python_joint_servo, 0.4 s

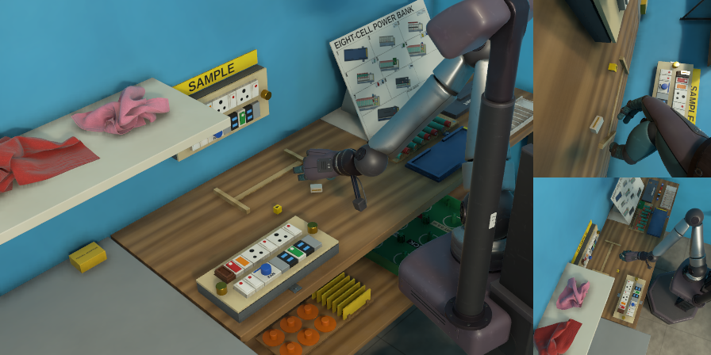R joints 33 40 59 130 26 -44 -115, 538 118 61, 71 -37 -59, 47 88 0, 44, tips 15 18 124, 24 76 125, 7 76 125, -9 40 66, -21 39 59. Torso joints 574. Base. Camera -785 955 1148, 73 -38 -57, -50 -87 -5
arm.servo_j([0.577, 0.701, 1.026, 2.260, 0.451, -0.760, -1.999])
arm.gripper.move(0.044)
arm.move_thumb(0.015, 0.018, 0.124)
arm.move_index(0.024, 0.076, 0.125)
arm.move_middle(0.007, 0.076, 0.125)
arm.move_ring(-0.009, 0.040, 0.066)
arm.move_little(-0.021, 0.039, 0.059)
torso.move(0.574)
base.move(0.000, 0.000, 0.000)

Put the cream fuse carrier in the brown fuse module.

arm.servo_j([0.567, 0.718, 1.013, 2.260, 0.435, -0.778, -1.997])
arm.gripper.move(0.043)
arm.move_ring(-0.010, 0.041, 0.065)
arm.move_little(-0.021, 0.039, 0.060)
